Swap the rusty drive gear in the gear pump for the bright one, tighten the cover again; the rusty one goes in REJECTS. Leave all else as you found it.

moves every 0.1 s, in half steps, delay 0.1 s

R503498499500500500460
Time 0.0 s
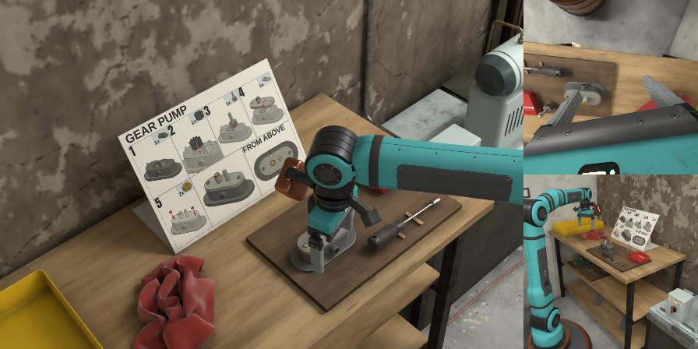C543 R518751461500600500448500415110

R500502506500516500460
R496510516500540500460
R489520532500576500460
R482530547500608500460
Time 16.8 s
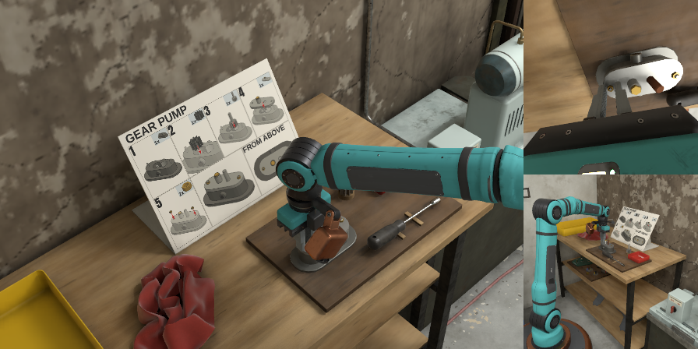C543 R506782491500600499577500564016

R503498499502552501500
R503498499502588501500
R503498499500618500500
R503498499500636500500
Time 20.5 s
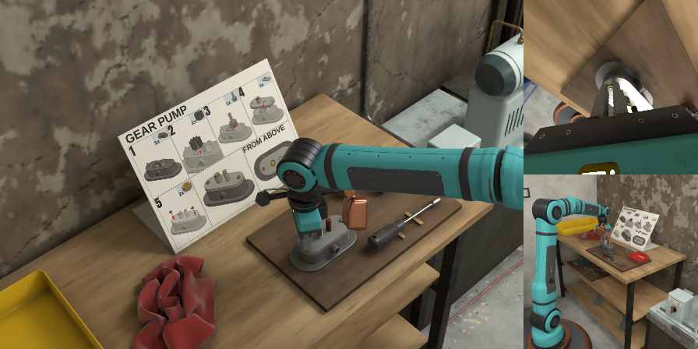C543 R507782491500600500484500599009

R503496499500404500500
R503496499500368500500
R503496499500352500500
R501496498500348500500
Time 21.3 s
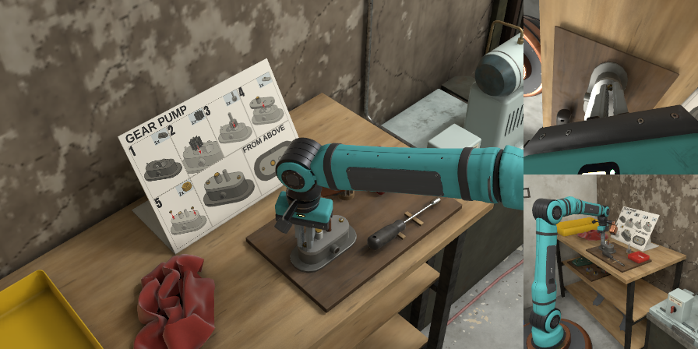C543 R506782491500600500401500511009

R503496497498344499500
R503496497500344500500
R503496497500344500500
R505496498500346500500
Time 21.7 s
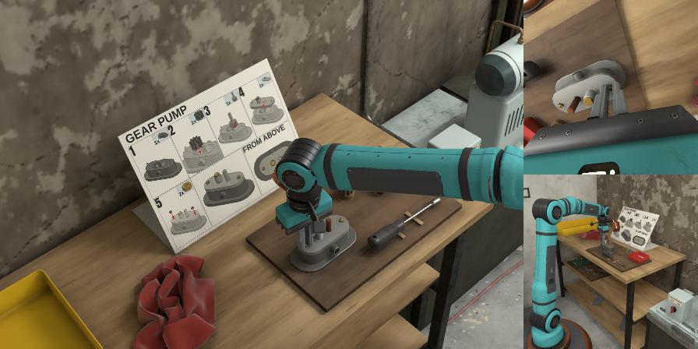C543 R506782491500600500425500433009

R505496498498346499500
R505496498498346499500
R504496500498346499500
R504496500498346499500
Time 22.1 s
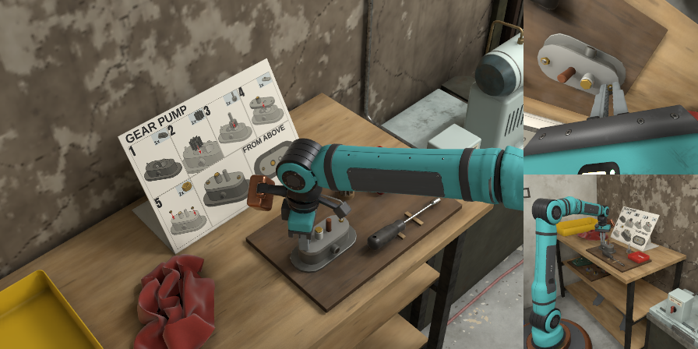C543 R506782491500600500499500400009

R504498500500346500500
R504498500501346498500
R504498502500346500500
R504498502501346498500
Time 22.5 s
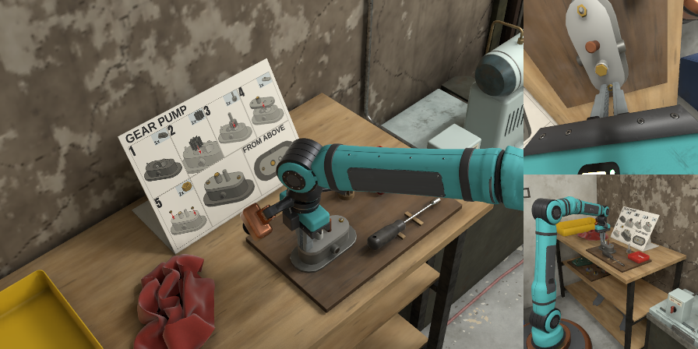C543 R506782490499600500573501432009

R504496502501346498500
R504496502501344498500
R503498503501344498500
R503498503500350500500
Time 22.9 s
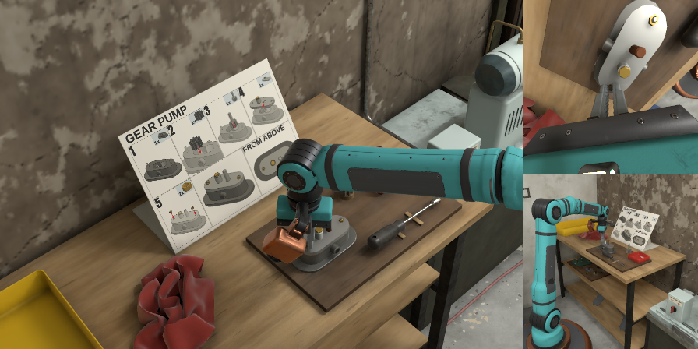C543 R506782490500600500600500508009

R503498503500388500500
R501498503500434500500
hold
hold
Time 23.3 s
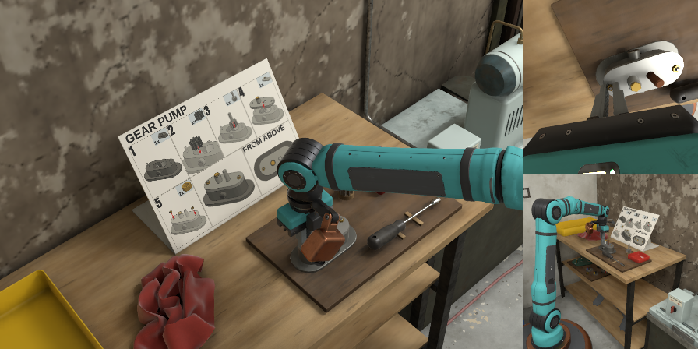C543 R507782490500600499579500561009

hold
hold
R502498501500500500500
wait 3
R503498499
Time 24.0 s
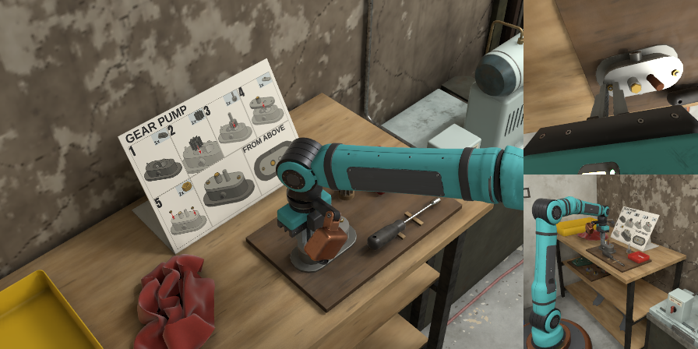C543 R507782490500600499578500563009

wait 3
R503498499500500500515
R503498499500500500507
hold
hold
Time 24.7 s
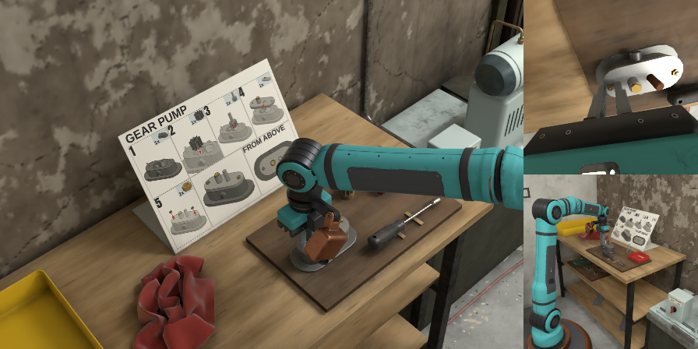C543 R507782490500600499578500563016

R502496501500506500500
R501496503502544501500
R501496503502586501500
R501498503502624501500
R500498500500644500500
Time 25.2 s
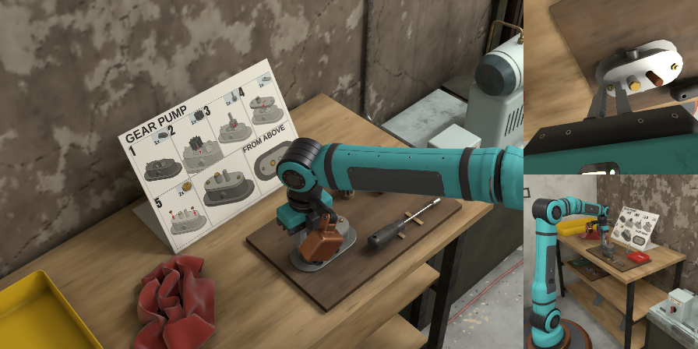C543 R507782491500600500591500542016

R500498500500652500500
R501498498500654500500
R503498499502654501500
R503498499502654501500
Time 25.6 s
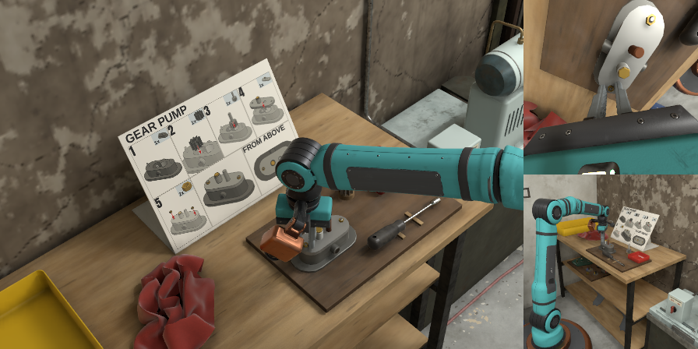C543 R506782491501600500593499463016

R503498499502654501500
R502498501502654501500
R502498501502652501500
R502496501502652501500
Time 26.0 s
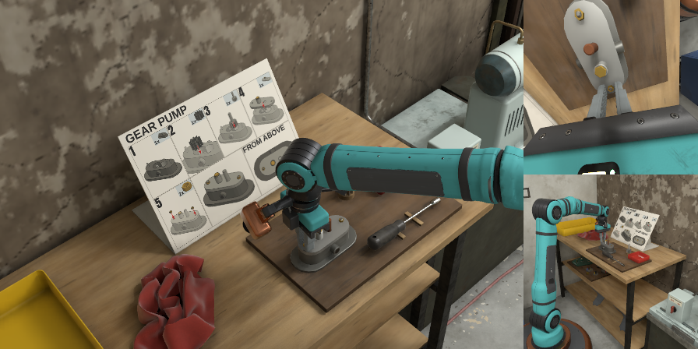C543 R506782491501600500535500406016

R503496499501652503500
R503496499499654502500
R503498499500654500500
R501498498500654500500
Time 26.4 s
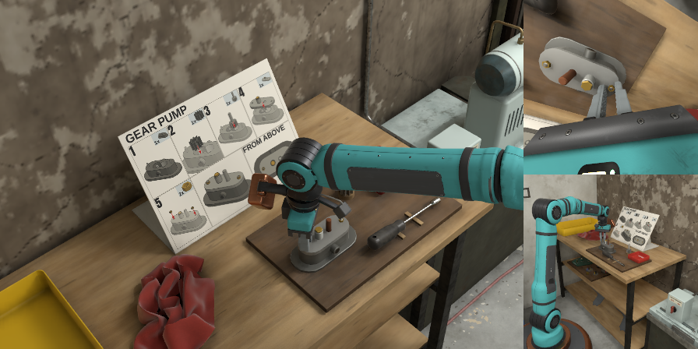C543 R507782491500600500455500411016

R501498498501654498500
R501498498502654501500
R503498499500654500500
R502498501500654500500
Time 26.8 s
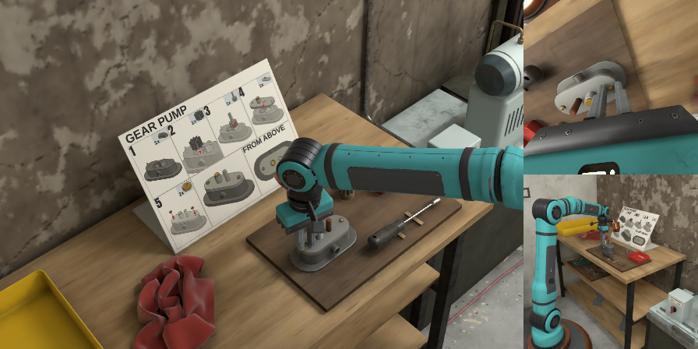C543 R506782491500600500404500473016

R502496501500654500500
R500496500501654498500
R501496498501654498500
R501498498500652500500
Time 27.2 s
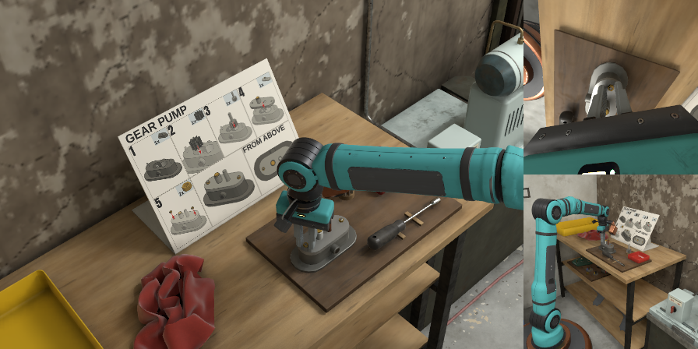C543 R506782491500600500415500553016

R503498499500652500500
R502498501500620500500
R502498501500576500500
hold
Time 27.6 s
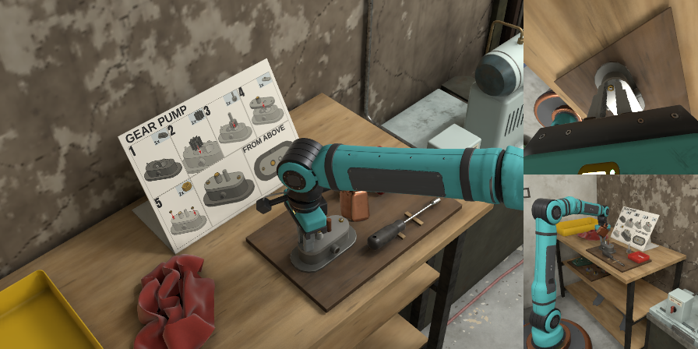C543 R506782491500600500476500597016

hold
hold
hold
R503498499500500500484
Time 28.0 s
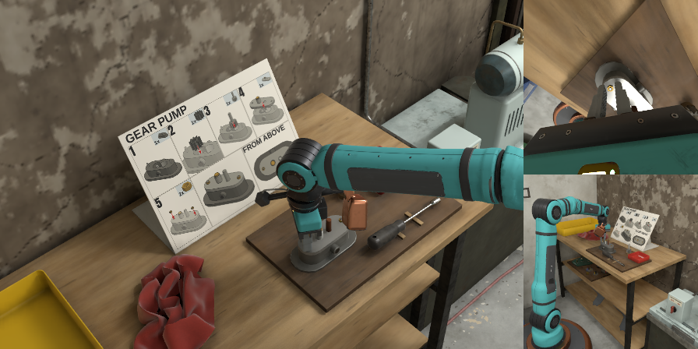C543 R506782491500600500484500599016

hold
hold
hold
R503498499500486500500
R503496499500444500500
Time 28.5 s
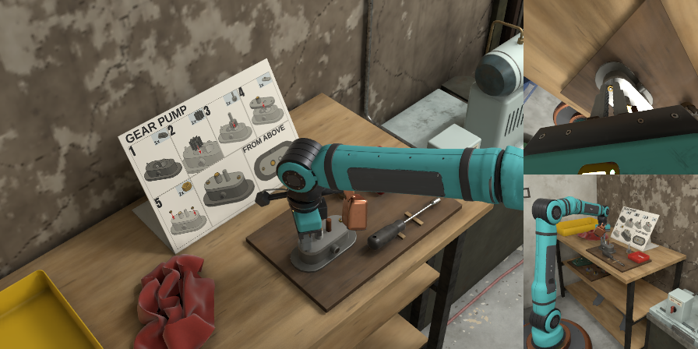C543 R506782491500600500484500599009

R503496499500400500500
R503496499500366500500
R503496499500352500500
R503496499500348500500
